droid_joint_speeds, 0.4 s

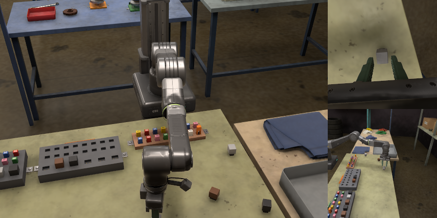R joints 10 76 15 0 89 -82, 802 -202 61, 0 0 -100, 95 -32 0, 36. Torso joints 510. Base. Camera 1478 -339 971, -78 18 -60, 23 97 0

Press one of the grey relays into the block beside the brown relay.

[0.00, -0.01, 0.03, 0.00, -0.03, 0.00, 0.67, 0.000, 0.000, 0.000, 0.000]
